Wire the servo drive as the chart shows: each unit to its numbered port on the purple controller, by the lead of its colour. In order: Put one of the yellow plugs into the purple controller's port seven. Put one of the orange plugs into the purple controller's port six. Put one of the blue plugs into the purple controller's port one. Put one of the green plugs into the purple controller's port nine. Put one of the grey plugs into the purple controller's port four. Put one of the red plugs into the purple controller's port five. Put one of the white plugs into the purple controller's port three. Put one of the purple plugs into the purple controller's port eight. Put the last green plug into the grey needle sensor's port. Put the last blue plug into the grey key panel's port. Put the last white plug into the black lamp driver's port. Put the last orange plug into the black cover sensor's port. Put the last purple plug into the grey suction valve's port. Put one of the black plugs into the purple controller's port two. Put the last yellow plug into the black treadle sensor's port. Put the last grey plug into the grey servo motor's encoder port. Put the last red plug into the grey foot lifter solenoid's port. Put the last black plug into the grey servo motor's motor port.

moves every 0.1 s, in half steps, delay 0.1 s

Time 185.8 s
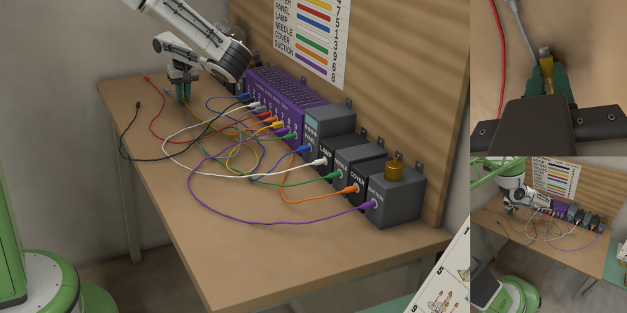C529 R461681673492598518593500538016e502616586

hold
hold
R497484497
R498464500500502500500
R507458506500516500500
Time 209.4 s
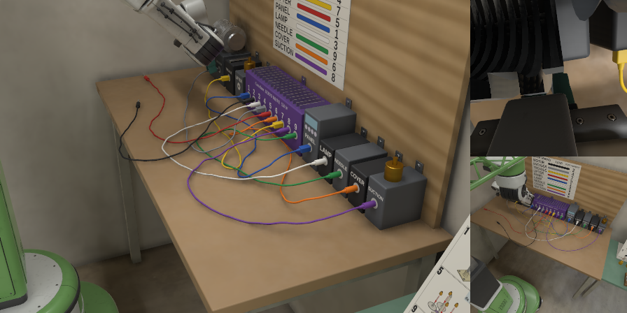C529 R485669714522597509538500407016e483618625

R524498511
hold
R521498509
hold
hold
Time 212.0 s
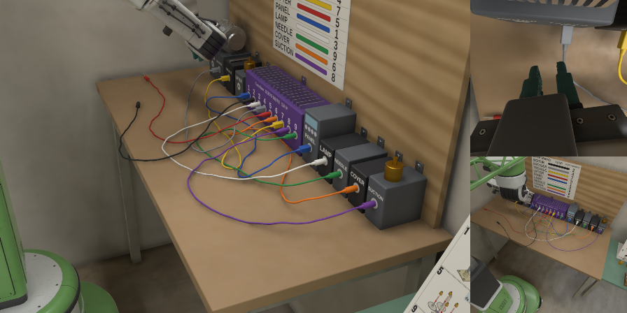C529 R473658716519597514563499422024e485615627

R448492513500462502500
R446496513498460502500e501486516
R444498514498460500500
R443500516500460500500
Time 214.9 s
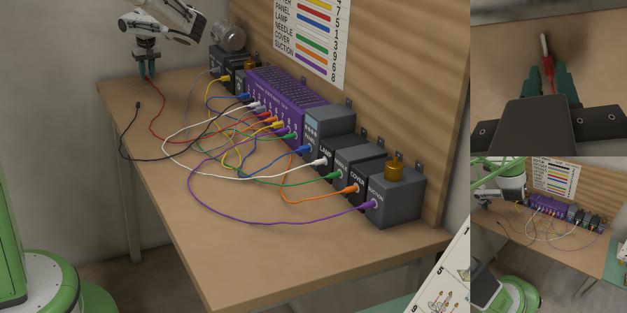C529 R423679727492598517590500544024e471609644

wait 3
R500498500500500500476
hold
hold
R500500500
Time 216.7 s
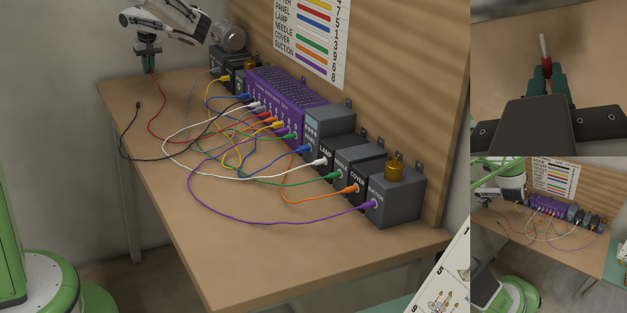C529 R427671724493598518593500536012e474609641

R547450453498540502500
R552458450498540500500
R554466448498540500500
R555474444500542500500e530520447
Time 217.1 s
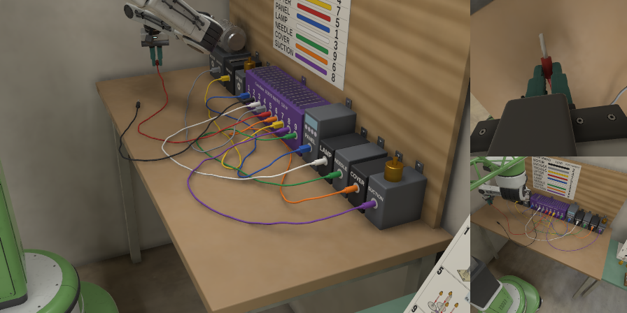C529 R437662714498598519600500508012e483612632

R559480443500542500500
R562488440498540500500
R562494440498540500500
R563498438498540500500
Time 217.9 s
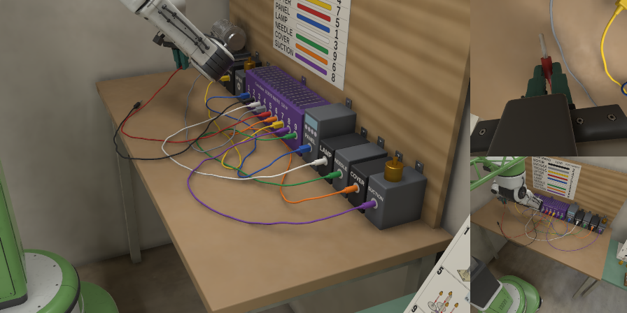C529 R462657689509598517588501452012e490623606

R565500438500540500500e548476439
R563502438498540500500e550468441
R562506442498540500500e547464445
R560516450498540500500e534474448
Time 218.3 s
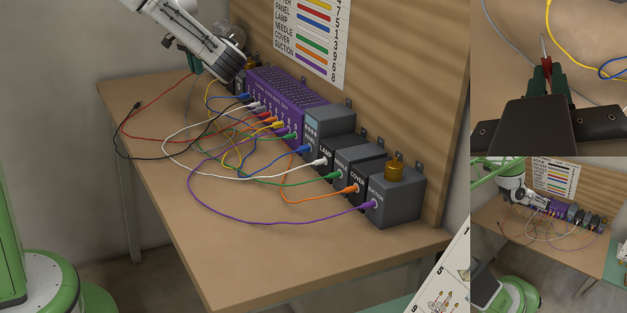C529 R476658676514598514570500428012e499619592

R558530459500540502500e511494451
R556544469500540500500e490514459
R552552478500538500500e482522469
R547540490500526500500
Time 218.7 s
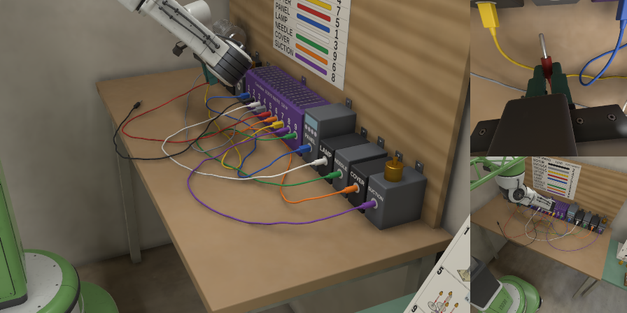C529 R488665668517598509546500411012e502617582

R539522500500514500500
R523508505
hold
hold
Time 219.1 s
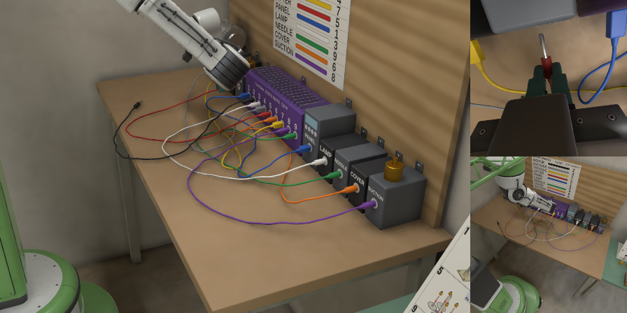C529 R495670668517598507537500407012e500619580

hold
R506498501
R511498505
R513498505
R513498505
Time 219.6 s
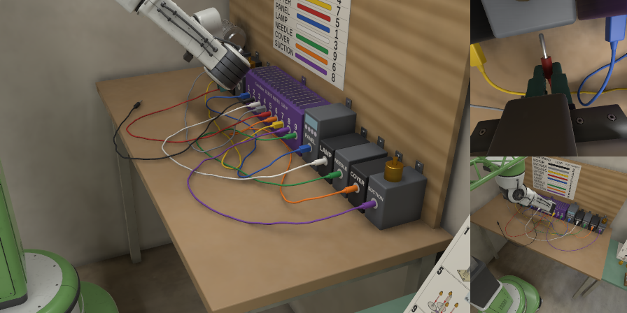C529 R496669668517598507537500407012e500619580

R517498506500502498500
R519498508
R521498509501500496500
R523498509
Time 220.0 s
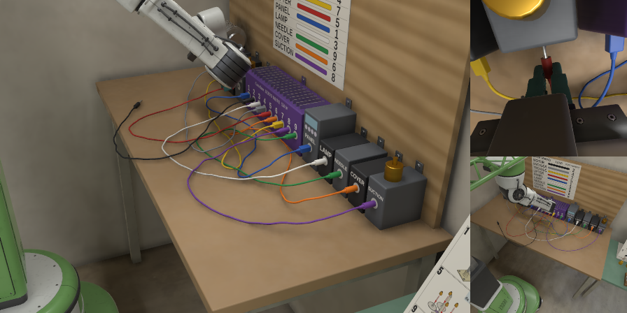C529 R498669669518598507537500407012e501618581

R527498510e511488505
R527498510503500497500e511488505
R532498511
R528496510
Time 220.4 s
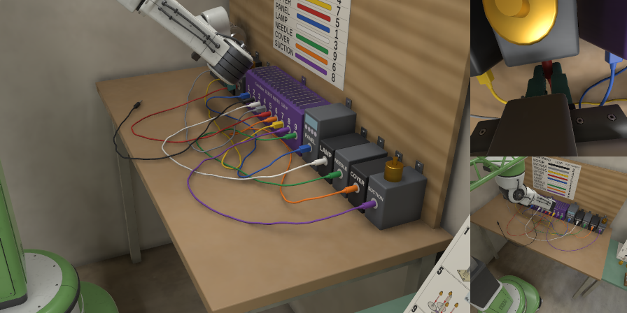C529 R502669671518598507537500407012e503616582

R523496509
hold
R523498507504502493500
hold
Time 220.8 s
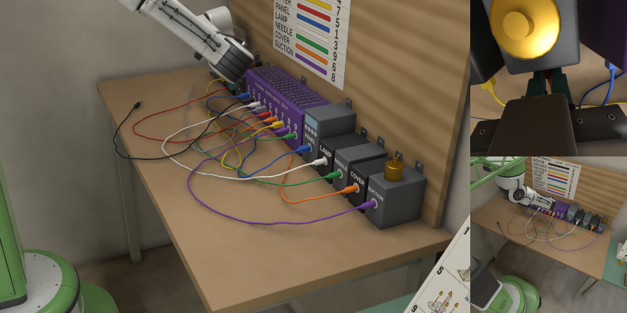C529 R503669671517598506538500407012e503616583

hold
R515498505503500495500
R508498502
R500498500503500497500
R497498497502500498500
R495498497
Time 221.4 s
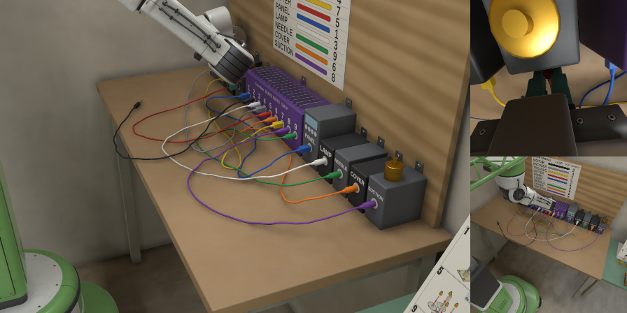C529 R503669672518598507537500407012e503616583

hold
hold
R495498497498502502512
hold
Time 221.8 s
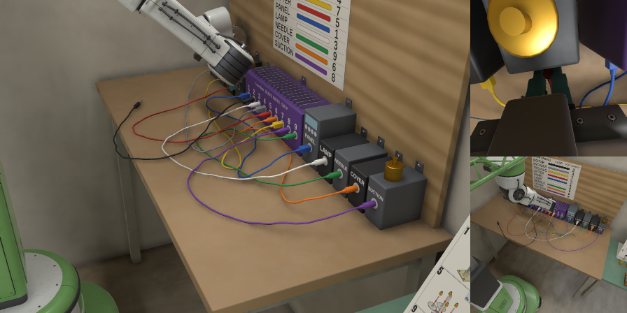C529 R503669671518598508538501407012e503617582

hold
R495498497500500500500
hold
hold
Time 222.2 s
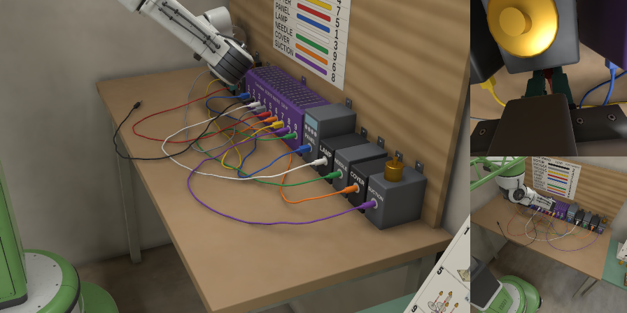C529 R503669671518598507537500407018e502617582

hold
hold
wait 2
R492478498
R480458496500498500500e510488502
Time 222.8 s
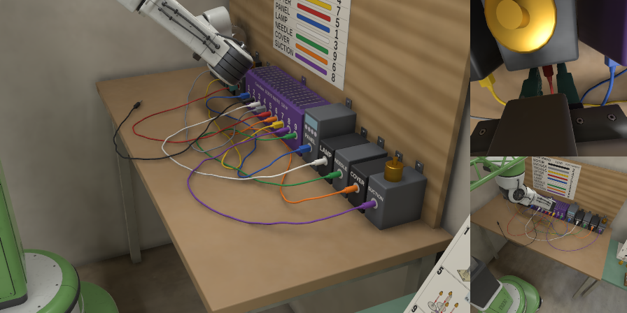C529 R503669671518598507537500407024e502617582

R459448493500486500500
R440450493500472498500
R426462494500464498500
R421476495500464500500e505492507
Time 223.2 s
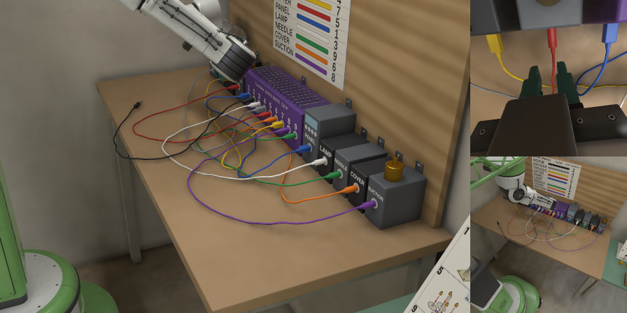C529 R493659670517598510549500413024e504615582

R419488495500462500500e504494509
R417494494502462500500e501498513
R411498495502462500500e497502516
R409500495502460500500e495502521
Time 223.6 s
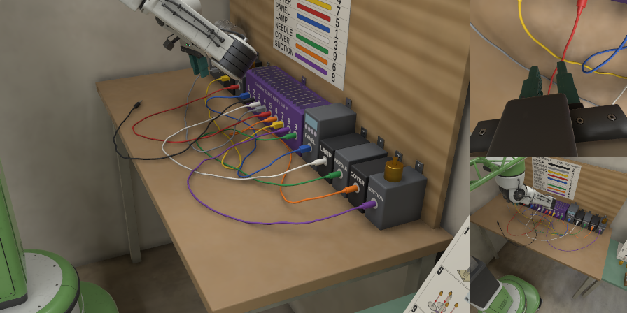C529 R476656669514598515571501429024e505614584

R408504492500460498500e494502525
R410508493500460498500e493504531
R410510493502462500500e491504533
R411514493502462500500
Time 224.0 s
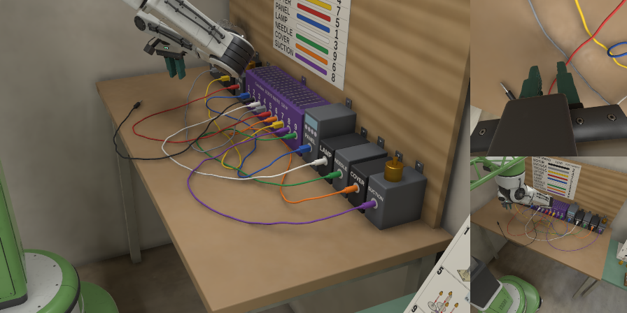C529 R456657668510598520588500453024e504614590

R411516493502460500500
R411522493500460500500
R411526493500462498500
R415528494502462498500e478506544
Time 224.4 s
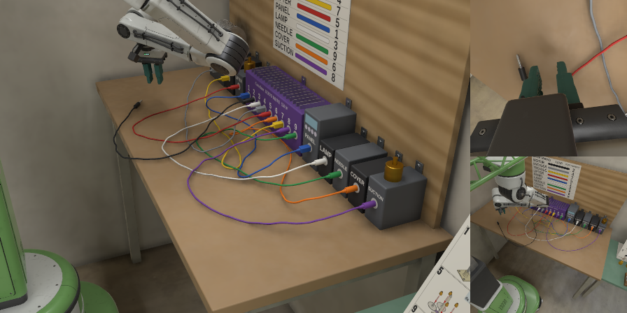C529 R438661666504597522598500480024e500616597

R429526495502468500500e484502537
R448520495502476500500
R470512496500486500500
R488504499
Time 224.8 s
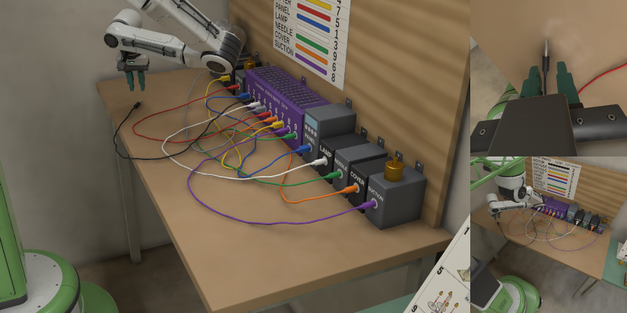C529 R424666665500597524600500501024e496617605

hold
hold
hold
R499512496500512500500
R497526493500524500500
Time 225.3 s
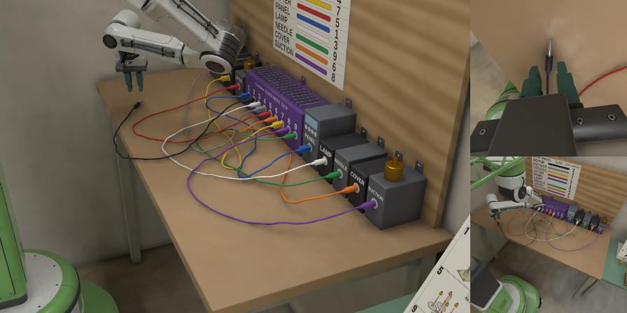C529 R424667665500597524600500501024e496617606

R496534491500530500500
R496536491500530500500
R498536491500524500500
R499536496500514500500
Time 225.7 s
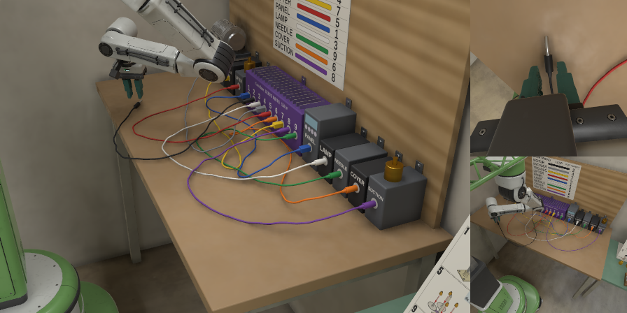C529 R423673663504597523598500482024e491624602

R498534498502506500500
R500530498
R500516500
R500506500
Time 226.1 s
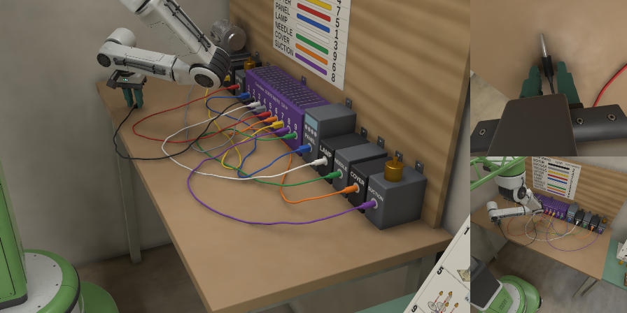C529 R423680663506597524597500476024e489626600

hold
hold
R500498500
hold
R500498500500500500476
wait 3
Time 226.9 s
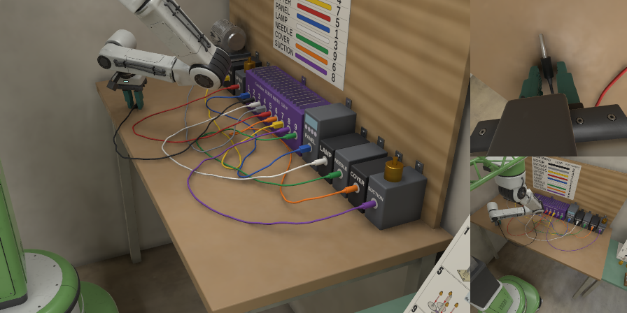C529 R423681663506597524597500476024e489626600

hold
hold
hold
hold
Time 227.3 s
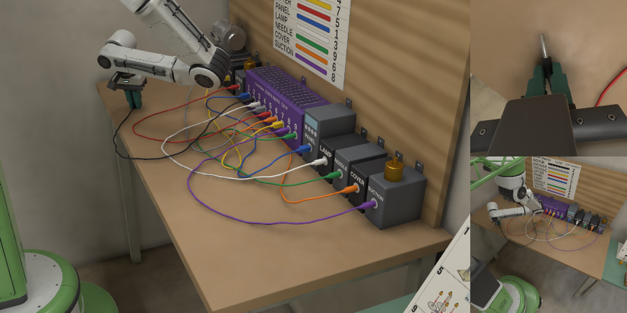C529 R423681663506597524597500476013e489626600

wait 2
R500478502e504494509
R505454507500502500500e505492513
R519436527498514500500e498496518
R533430548498526500500e489500524
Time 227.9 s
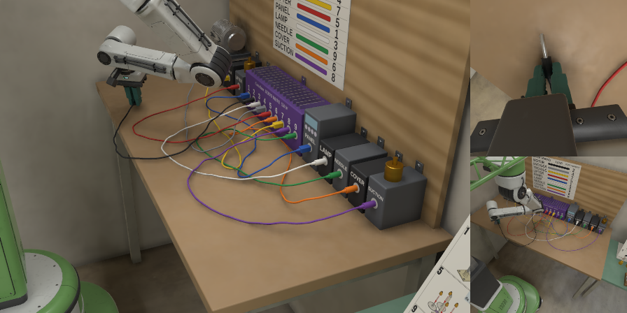C529 R423676663506597524597500475012e489625601

R541434564500530500500
R546442571500532500500
R551454577500534500500e499480551
R554464581500534498500e526446567
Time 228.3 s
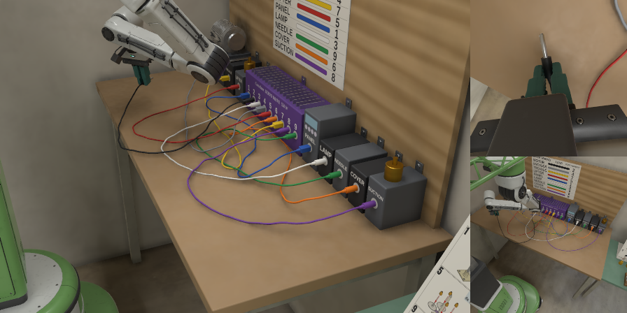C529 R431663676510597521590500456012e486625607

R557476586502532498500e532436568
R557484588502532500500e513454554
R557492588502532500500e496472546
R557494588500530500500e488476545
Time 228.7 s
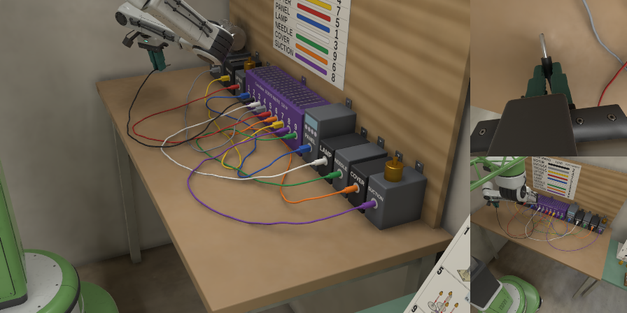C529 R443658693516597518577500436012e490615620

R557498586500530500500e486474546
R557502584502532500500e484474548
R558516580502534500500e480478545
R560532572502532498500e475484542
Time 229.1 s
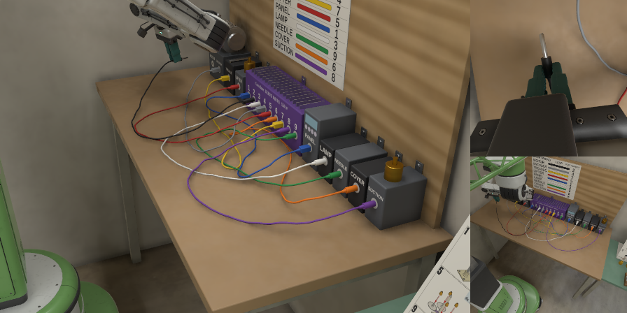C529 R455657711519597514560500420012e487609630

R557548559502530498500e472492533
R549554546502526498500e468504524
R543540530502518500500e474506515
R533522517e490500508
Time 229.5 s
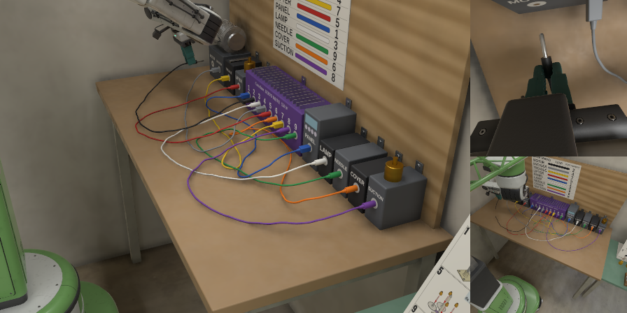C529 R467666725522597509540500409012e481607638

R521508509500502498500
hold
hold
hold
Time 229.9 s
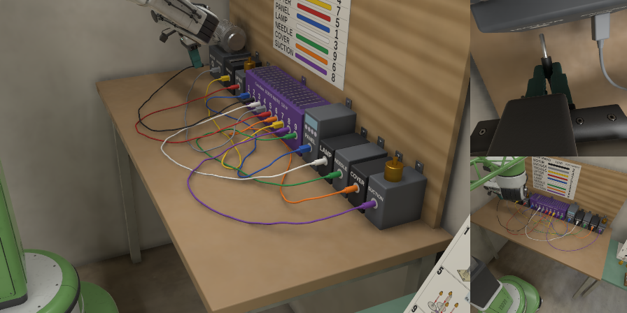C529 R471669727522597509537500407012e480607639

R506500501
R512500503
R515498505
R513498505
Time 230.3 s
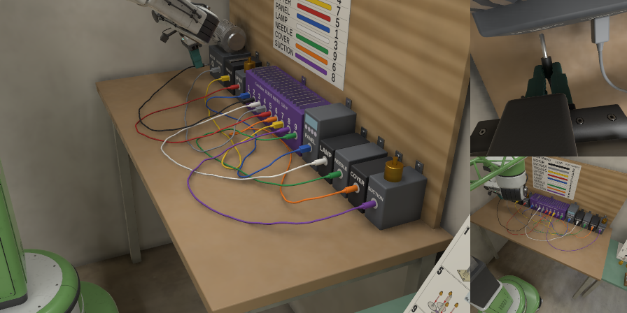C529 R472669727523597509537500407012e480607639

R515498505
R519498506500500498500
R523498507
R523498509
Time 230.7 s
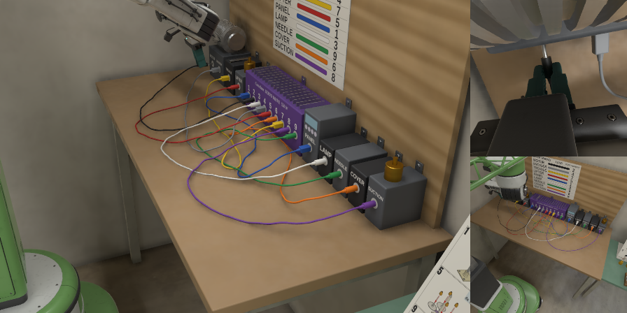C529 R475669729523597509538500407012e480606640

R527498510503500497500
R527498510
R532498511
R532498511
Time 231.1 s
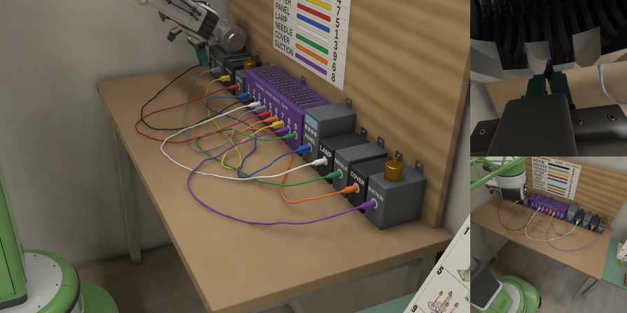C529 R478669730523597509538500407012e480605641

R523498507
R523496507503502495500
hold
hold
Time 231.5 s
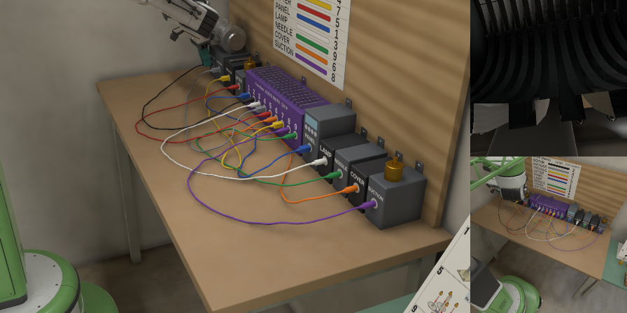C529 R480669731522597509538500407012e480604641

R508498502503500497500
R497498497500500498500
R495498497
R497498497500502500500
hold
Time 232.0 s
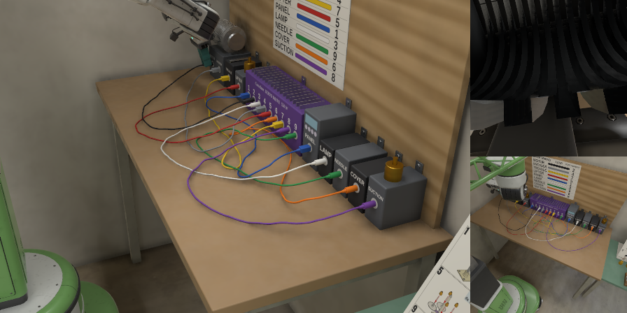C529 R480669731522597509538500407012e480605641

hold
R497500497498500500511
hold
hold
hold
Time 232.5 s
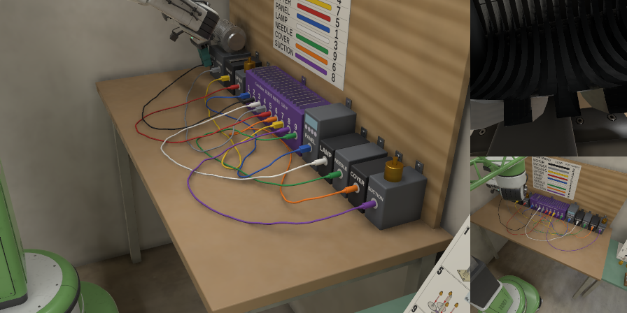C529 R480669731522597509538500407012e480605641

hold
hold
R497488497
R491470496e513490497
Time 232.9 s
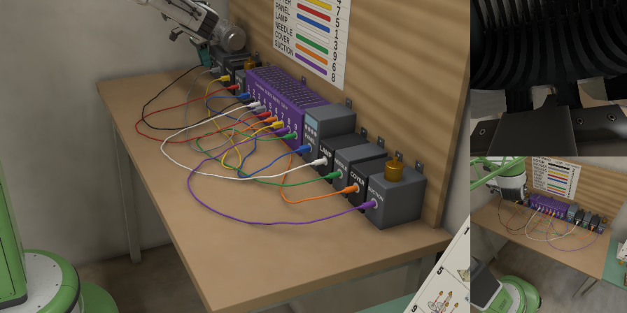C529 R479669730522597509538500407023e480605641

R479452491e517488496
R464442486e513492495
R447438478e507498495
R436436474e502498498
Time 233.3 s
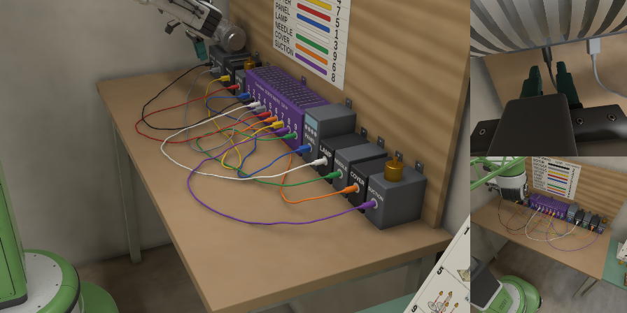C529 R476662729522597509538500407023e482603640

R429434470e500498502
R425432469e494496507
R424432471e499482514
R428434472e511456523
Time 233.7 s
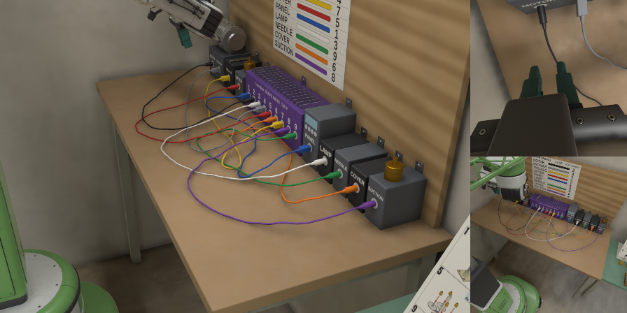C529 R461647723522597509538500407023e483603640

R440444475e517444524
R455460480e516446520
R472478488e509462514
R489490495
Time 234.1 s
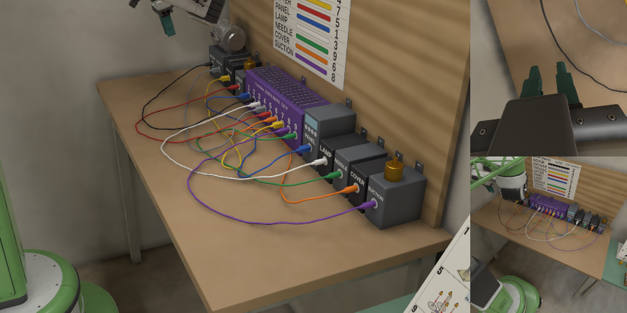C529 R448635718523597509538500407023e485593645

hold
hold
hold
hold
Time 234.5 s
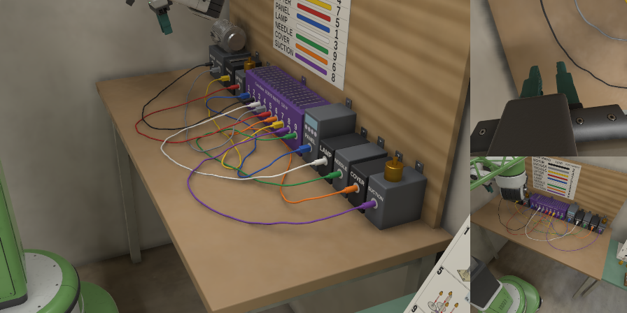C529 R447634717522597509538500407023e486591645

hold
hold
hold
hold
